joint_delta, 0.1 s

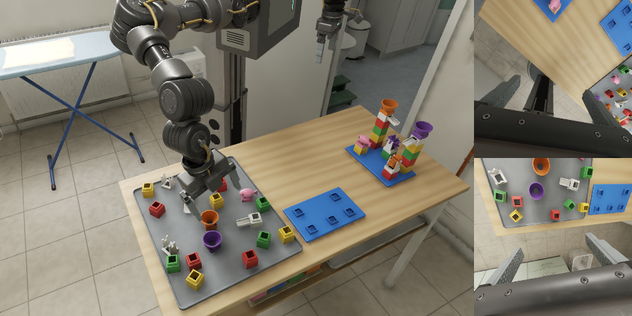R joints 14 104 -35 82 -60 28 103, 334 -714 322, 20 17 -96, 32 92 23, 110. L joints 122 -4 -97 126 -63 21 -137, 317 -12 412, 0 0 -100, 0 -100 0, 110. Torso joints 917. Base. Camera 657 -1144 953, -39 62 -68, 85 53 1

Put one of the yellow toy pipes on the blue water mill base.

R588439357425529485431500 L499500499500500499499500 B500500500
